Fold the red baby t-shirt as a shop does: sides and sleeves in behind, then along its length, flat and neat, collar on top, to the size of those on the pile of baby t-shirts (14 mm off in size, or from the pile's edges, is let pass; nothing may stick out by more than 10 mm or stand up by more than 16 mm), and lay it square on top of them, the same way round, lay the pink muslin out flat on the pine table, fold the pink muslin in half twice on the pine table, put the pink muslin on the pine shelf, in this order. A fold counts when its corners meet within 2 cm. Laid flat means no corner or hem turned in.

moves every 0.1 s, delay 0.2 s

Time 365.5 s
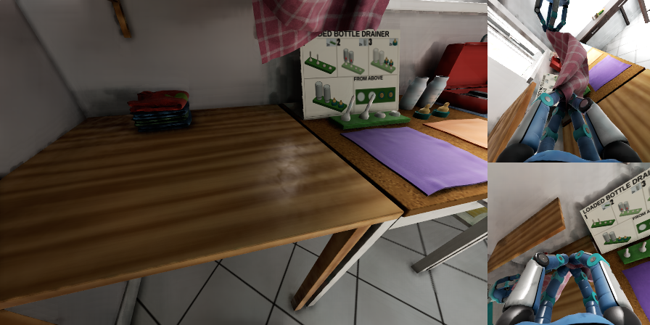C537 R554450347469546583532587463005t500490621i510500621m500509621r493500620e635435270 L498475344596517521521500402000t500504626i509500624m500492625r494500628e412496277 E489537

R501501498499500501500 L500492498500497501500
R501504498498500502500 L499484497499493502500
R502507497497499504500 L499476496499490504500
R503509497497499505500 L499472495498487505500
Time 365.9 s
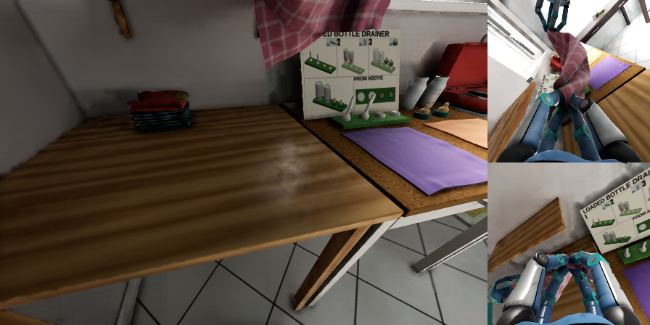C537 R555451347469547583532587463005t500490621i510500621m500509621r493500620e635435270 L497474344596518523523500403000t500504626i509500624m500492625r494500628e411496277 E489537

R504510497497499506500 L500470495498486505500
R504510497496499506500 L499469494498486504500
R504510497496499506500 L499469495498485504500
R503509497497499505500 L499470495498485504500
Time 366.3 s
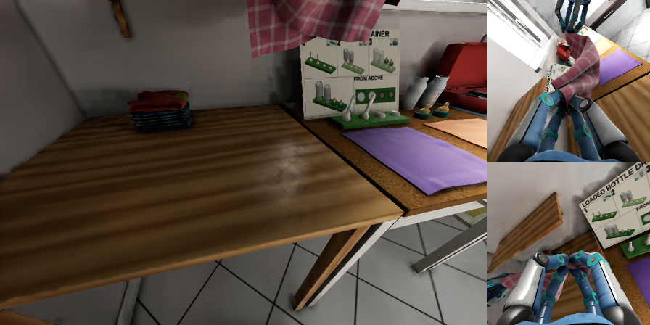C537 R555455347464548580526588459005t500490621i510500621m500509621r493500620e637437268 L497464343589524539540499408000t500504626i509500624m500492625r494500628e405487278 E489537

R503509497497499505500 L499471495498486504500
R503509497497498505500 L499474495498488503500
R502507498497499504500 L500479496498490502500
R502504499 L500484498499493502500e502480502
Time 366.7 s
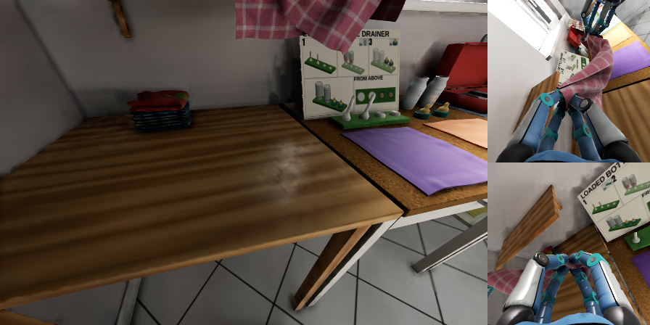C537 R557460346459549577520587455005t500490621i509500621m500509621r493500620e639438265 L496452342577531556559500419000t500504626i509500624m500492625r494500628e403474280 E489537

R501501499499500501500 L499491499499496501500e499488500
Le500497500
hold
hold
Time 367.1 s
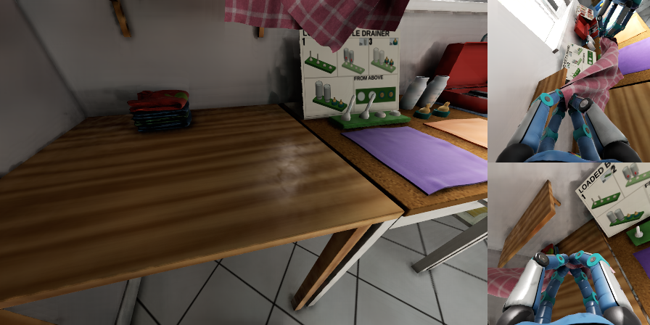C537 R558462345457550575517586453006t500490621i509500621m500509621r493500620e640439263 L496446341570534563567500426000t500504626i509500624m500492625r494500628e404466280 E489537

hold
hold
hold
hold
